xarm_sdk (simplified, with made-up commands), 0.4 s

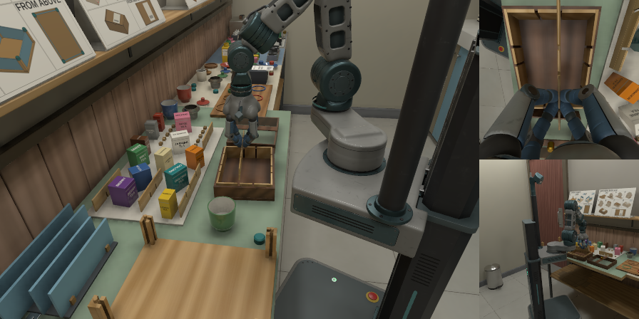R 390 21 111, 2 -4 -100, 96 -29 3, 6, tips 0 -13 156, 13 0 156, 0 13 156, -12 0 156. Base. Camera -86 760 600, 47 -70 -54, -84 -54 -2
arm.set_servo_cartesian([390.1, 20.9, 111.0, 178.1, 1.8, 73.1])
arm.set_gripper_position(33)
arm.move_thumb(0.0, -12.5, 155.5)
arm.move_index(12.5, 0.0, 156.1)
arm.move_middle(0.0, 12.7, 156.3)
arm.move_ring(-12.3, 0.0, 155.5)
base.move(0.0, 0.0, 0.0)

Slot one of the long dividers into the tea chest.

arm.set_servo_cartesian([392.4, 20.4, 105.7, 179.2, 1.7, 72.7])
arm.set_gripper_position(0)
arm.move_thumb(0.0, -4.5, 151.5)
arm.move_index(-3.1, 0.0, 146.7)
arm.move_middle(0.0, -4.0, 146.8)
arm.move_ring(0.8, 0.0, 148.5)
